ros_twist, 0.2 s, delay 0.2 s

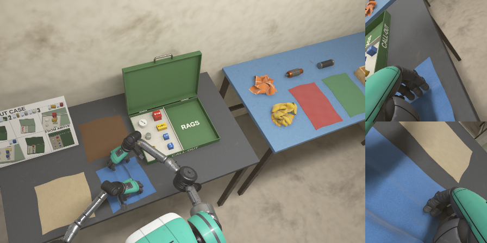R 622 -95 25, 0 -7 -100, 1 100 -7, 65, tips 15 7 124, 21 86 125, 4 88 125, -12 87 122, -28 87 110. L 439 -71 28, 0 0 -100, 1 100 0, 65, tips 15 -6 125, 21 -88 126, 4 -84 125, -12 -85 122, -27 -86 110. Base. Camera -84 180 1637, 40 -37 -83, -53 -84 12

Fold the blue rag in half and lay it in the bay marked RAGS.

right_twist: {linear: {x: -0.001, y: 0.003, z: -0.003}, angular: {x: -0.12, y: 0.01, z: 0.09}}
right_gripper: {position: 0.052}
right_thumb: {thumb_x: 0.000, thumb_y: 0.008, thumb_z: 0.000}
right_index: {index_x: 0.002, index_y: -0.008, index_z: 0.000}
right_middle: {middle_x: 0.000, middle_y: -0.008, middle_z: 0.000}
right_ring: {ring_x: 0.000, ring_y: -0.008, ring_z: 0.000}
right_little: {little_x: 0.001, little_y: -0.006, little_z: 0.001}
left_twist: {linear: {x: -0.006, y: -0.003, z: 0.001}, angular: {x: -0.05, y: 0.01, z: 0.09}}
left_gripper: {position: 0.055}
left_thumb: {thumb_x: 0.000, thumb_y: 0.006, thumb_z: 0.000}
left_index: {index_x: 0.000, index_y: 0.012, index_z: 0.000}
left_middle: {middle_x: 0.000, middle_y: 0.000, middle_z: 0.000}
left_ring: {ring_x: 0.000, ring_y: 0.000, ring_z: 0.000}
left_little: {little_x: 0.000, little_y: 0.000, little_z: 0.000}
cmd_vel: {linear: {x: 0.000, y: 0.000}, angular: {z: 0.00}}
